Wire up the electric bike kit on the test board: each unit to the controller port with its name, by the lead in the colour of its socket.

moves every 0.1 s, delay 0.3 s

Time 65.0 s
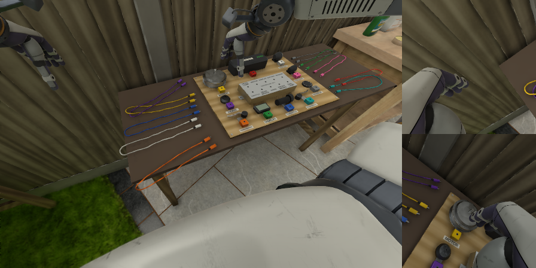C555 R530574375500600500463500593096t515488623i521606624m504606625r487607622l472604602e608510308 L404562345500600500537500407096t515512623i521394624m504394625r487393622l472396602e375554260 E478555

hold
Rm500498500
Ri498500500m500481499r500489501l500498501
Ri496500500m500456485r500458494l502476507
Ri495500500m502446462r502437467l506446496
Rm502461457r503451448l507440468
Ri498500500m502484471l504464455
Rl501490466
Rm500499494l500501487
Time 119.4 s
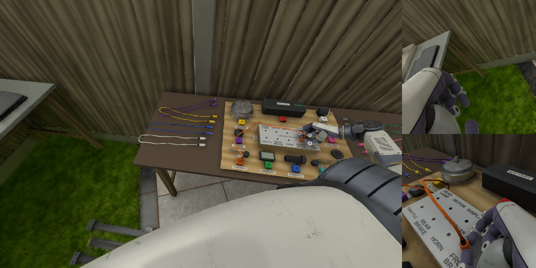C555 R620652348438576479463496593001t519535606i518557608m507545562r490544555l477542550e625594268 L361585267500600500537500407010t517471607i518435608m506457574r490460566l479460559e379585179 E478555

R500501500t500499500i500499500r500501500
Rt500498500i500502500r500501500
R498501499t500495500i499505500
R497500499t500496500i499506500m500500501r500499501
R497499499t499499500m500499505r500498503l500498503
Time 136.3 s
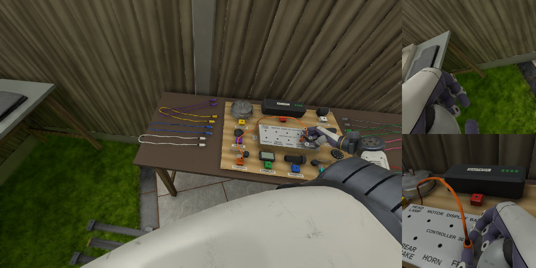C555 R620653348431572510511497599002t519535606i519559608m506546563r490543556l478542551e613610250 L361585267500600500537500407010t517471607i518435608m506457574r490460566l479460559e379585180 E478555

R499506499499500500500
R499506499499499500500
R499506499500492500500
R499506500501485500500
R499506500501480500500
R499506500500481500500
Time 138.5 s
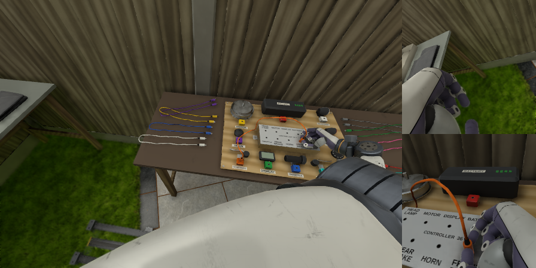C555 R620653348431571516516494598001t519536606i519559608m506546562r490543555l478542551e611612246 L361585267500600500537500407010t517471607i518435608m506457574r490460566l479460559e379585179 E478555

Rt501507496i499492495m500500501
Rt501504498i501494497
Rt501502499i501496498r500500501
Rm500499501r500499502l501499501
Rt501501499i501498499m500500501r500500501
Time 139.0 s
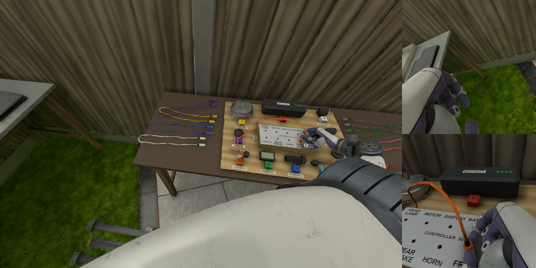C555 R620653347431571515516494599002t515535606i518558608m506546562r490544555l478542550e611611246 L361584267500600500537500407010t517471607i518435608m506457574r490460566l479460559e379585179 E478555

Rt500501500i499500500m500500499r500500499l500501500
R500500500t500498500i500502500m500501499l500501499
Rt500496501i500504500
hold
Rt500499500i499503500m500499503r500499502l500499502
Rt501500500m500499506r500498506
R500500499r500499504l500499504
R504495498t501500500i500500499m500500506r500497504l501498506
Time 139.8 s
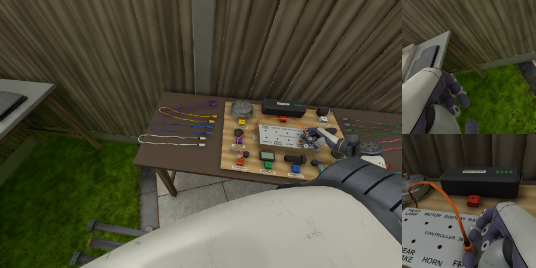C555 R620653347431571515516494599008t516531607i518562608m506546562r490543555l478542550e610612246 L361584267500600500537500407010t517471607i518435608m506457574r490460566l479460559e379585179 E478555

R512487496t501500500m500499505r500498504l501499504
R518477495500500498500
R518471495500500496500m500499503r500500502l500500502
R510466497499499491500m500500502r500500502
R496465499498499486500
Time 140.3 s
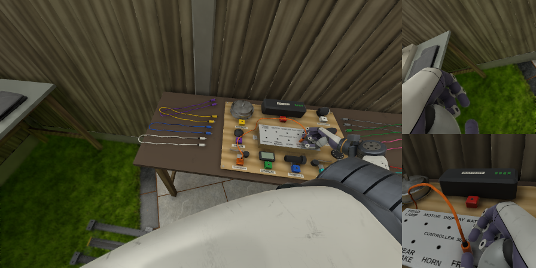C555 R621651347431571516516494599008t517531606i518563608m506544571r490539562l478540557e611611246 L361584267500600500537500407010t517471607i518435608m506457574r490460566l479460559e379585179 E478555

R478467502497499482500r500501501l501500501
R463473505498499481500r500501501
R452479509498499481500l501499501
R446486512498499483500
R443490513498499485500
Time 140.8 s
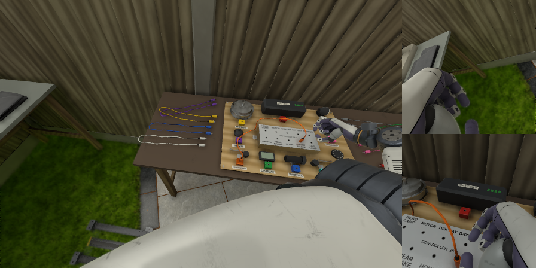C555 R623636345445582513514494599007t517531606i518563608m506544574r490539565l478540559e617602240 L361584267500600500537500407010t517471607i518435608m506457574r490460566l479460559e379585179 E478555

R442493513498499486500
R442494513498499486500
R442494513498499486500
R442495512499499486500
R443496510499499487500
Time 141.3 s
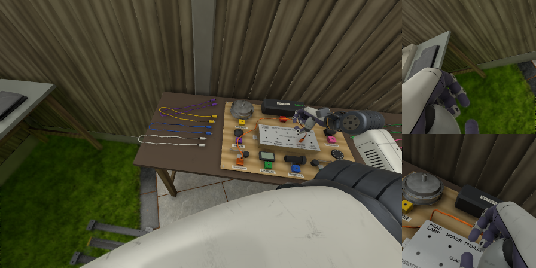C555 R598629351471595509510494599007t517531606i518563608m506544574r490540566l479539560e622597241 L361584267500600500537500407010t517471607i518435608m506457574r490460566l479460559e379585179 E478555

R442498506498499487500
R444500502498499488500
R445503499499500488500
R445505496499500488500
R444505494498499488500
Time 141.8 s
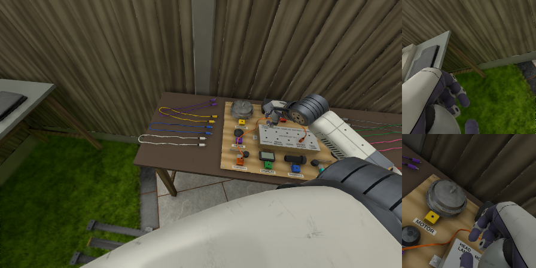C555 R570627356494600505507495600007t517531606i518563608m506544574r490540566l479539560e624596265 L361584267499600500537500407010t517471607i518435608m506457574r490460566l479460559e379585179 E478555

R442505493497498489500
R441506492498499489500
R440506492498499489500
R445507492498499489500
R454508495499498490500e436528508
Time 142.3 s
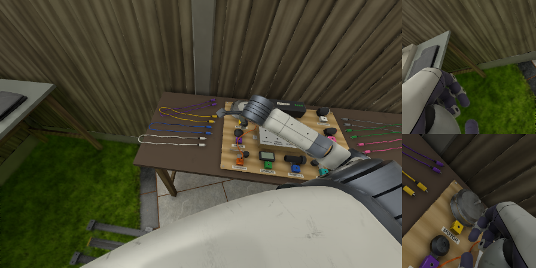C555 R544629354514599503506496600007t517531606i518563608m506544574r490540566l479539560e608605292 L361584267499600500537500407010t517471607i518435608m506457574r490460566l479460559e379585179 E478555

R464510496499499492500e431541478
R470513495498500493500e434540466
R471521494498500491500e449523477
R470529497499499490500e462512486
R474537499499499490500e470509486
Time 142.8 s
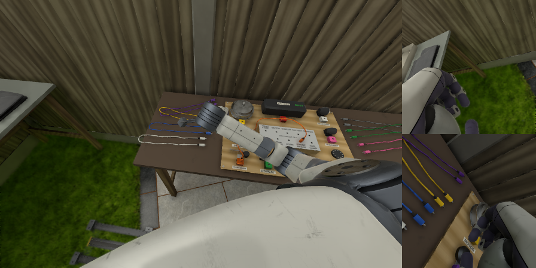C555 R520632351531595501504498600007t517531606i518563608m506544574r490540566l479539560e575621299 L361584267500600500537500407010t517471607i518435608m506457574r490460566l479460559e379585179 E478555

R481539500499499491500e478507487
R487535500500499493500
R490528500500499495500
R495516500500500497500
R498506500
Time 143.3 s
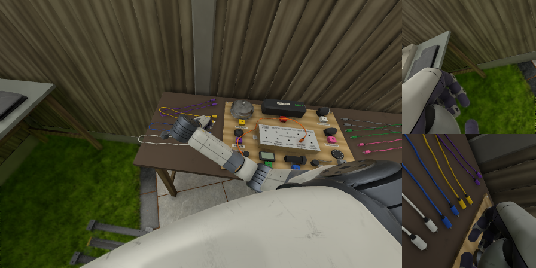C555 R507646350546589498503500600007t517531606i518563608m506544574r490540566l479539560e555628291 L361584267500600500537500407010t517471607i518435608m506457574r490460566l479460559e379585179 E478555

R500501500
hold
hold
R500505499500500495500t500498500i500501500
R499511499500500490500
R498517498500500484500
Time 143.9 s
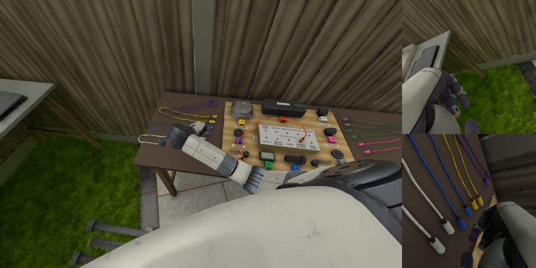C555 R505654350550586499503500600007t517531606i518563608m506544574r490540566l479539560e552629290 L361584267500600500537500407010t517471607i518435608m506457574r490460566l479460559e379585179 E478555

R498521498499501481500
R499522498499501482500
R500520498500501485500
R500517499500500490500
R500516499500500495500
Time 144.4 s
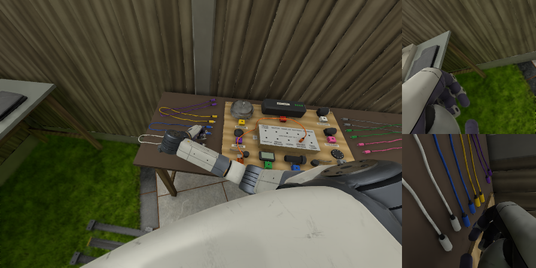C555 R505659349566575498503500600010t517529606i518564608m506544574r490540566l479539560e548628291 L361584267500600500537500407010t517471607i518435608m506457574r490460566l479460559e379585179 E478555

R499513501
R500510503
R500506503
hold
hold
